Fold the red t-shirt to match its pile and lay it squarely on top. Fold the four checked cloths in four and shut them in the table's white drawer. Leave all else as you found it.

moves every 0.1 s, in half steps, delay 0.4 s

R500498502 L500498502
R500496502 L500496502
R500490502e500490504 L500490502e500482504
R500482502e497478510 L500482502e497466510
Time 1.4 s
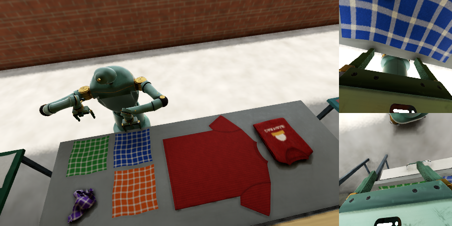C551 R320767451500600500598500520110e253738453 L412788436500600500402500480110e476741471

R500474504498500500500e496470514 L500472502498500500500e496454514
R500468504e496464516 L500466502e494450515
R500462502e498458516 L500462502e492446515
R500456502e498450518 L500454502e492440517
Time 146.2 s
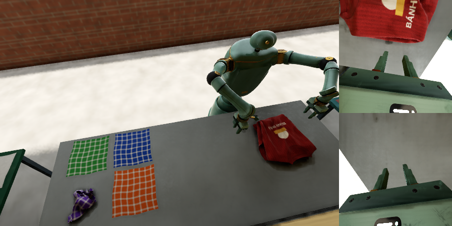C551 R605747405500600500518500402041e565682463 L733742429500600500482500598040e765684494

Re498510498 Le502510498
L500498502
hold
hold
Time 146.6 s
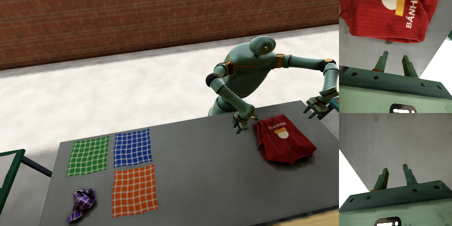C551 R605748404500600500518500402041e564686463 L733742428501600500482500598040e766687493

hold
hold
hold
R515504508500502500500 L495504506500502500500
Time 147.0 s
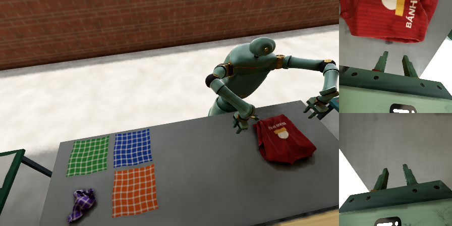C551 R605747405500600500518500402041e564686463 L733742428500600500482500598040e767687493

R532510516 L491510509500504500500
R555514527500502500500 L486518515500506500500
R571516532 L482524520500508500500
R578518537500502500500 L479526522500508502500
R578518537498504500503 L480524520500508502503
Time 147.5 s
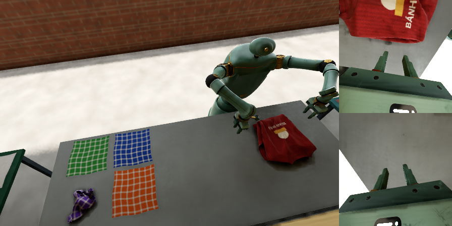C551 R608748406500600500518500402041e565686462 L732743429501600500483500599040e767688493

R578520537 L478524520500508500500
R578520537500502498500 L477524522500510500500
R578520537500502498500 L477524522500510500500
R578518537500502498500 L480524520500508500500
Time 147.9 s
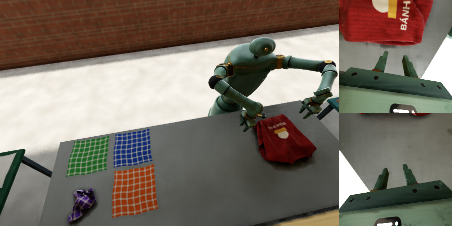C551 R626752414499600500515500401044e570687459 L728749433500600500489500599043e769690494

R576518537500504498500 L480524520500508500500
R576518535 L479526522500510502500
R576518535500502500500 L477526522500510502500
R578518537500502500500 L480524520500508500500
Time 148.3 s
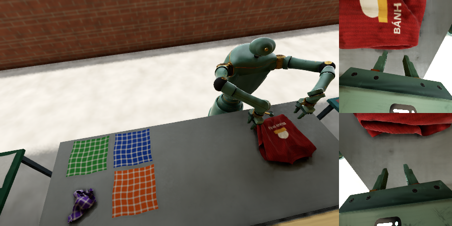C551 R640756420499600500514500401044e579688456 L724754437500600500495500600043e769692493

R578518537 L480524520500508500500
R575518535498502498500 L480524520500508500500
R561516529498502498500e555504496 L484518516500508500500
R544510521e540502499 L486512513
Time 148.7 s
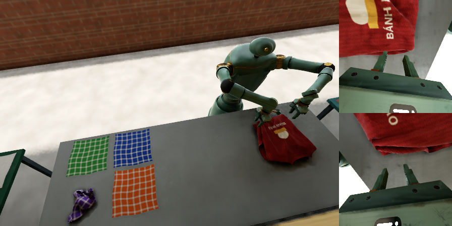C551 R656760427499600500512500401044e591690452 L719759441500600500502500600043e770695493

R523504511 L493506507500502502500e500500500
L498500504
R500500502
hold
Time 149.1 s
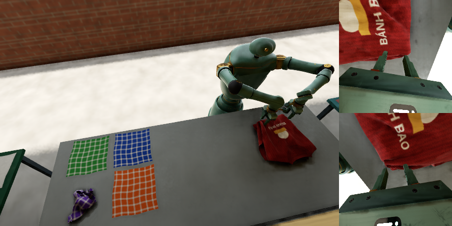C551 R670764433499600500510500401044e602692451 L716764445500600500507500600043e770697492

hold
hold
R498498502500502500500
hold
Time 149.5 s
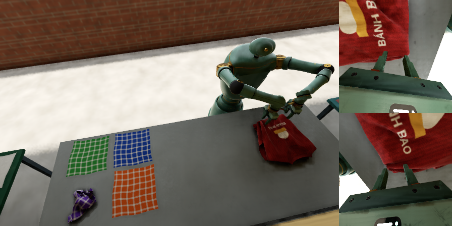C551 R670764433500600500510500401044e603692451 L716764445500600500507500600043e770696492

hold
hold
R500508502 L500508502
R500518502 L500518502
R502530502500498500500 L500530502
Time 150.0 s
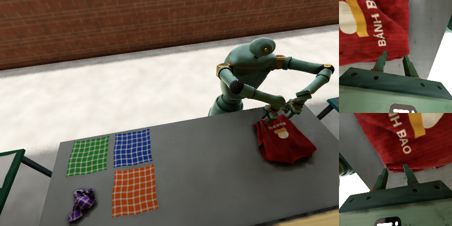C551 R670764433500600500509500400044e603692451 L716764445499600500507500600043e770696492

R502536504 L500536504500502498500
R502538504 L502540504
R502538504 L502540504
R504532502 L502532504
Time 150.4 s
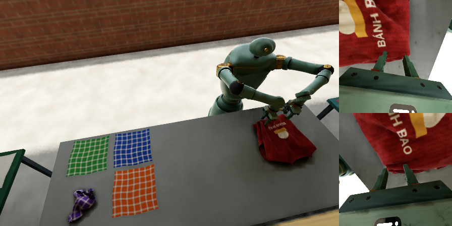C551 R670768434500600500510500401044e603694451 L716768445500600500507500600043e770698492

R502524502 L500524504
R500512502500498500500
L500504502
hold
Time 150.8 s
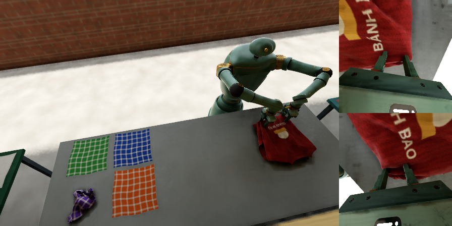C551 R671776434500600500510500401044e604698450 L716776445500600500508500600044e770703491

hold
hold
L500502502
R500504502 L500504502
hold
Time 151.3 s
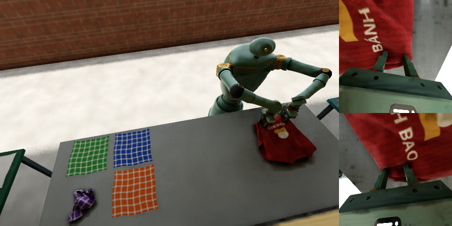C551 R671777434500600499511499401044e605699450 L716777445500600500508500600044e770704491

hold
R498504502
L500504500
hold
R500506502 L500504502
hold
R500504502502500500493 L500504502502500500493
hold
R498506502
hold
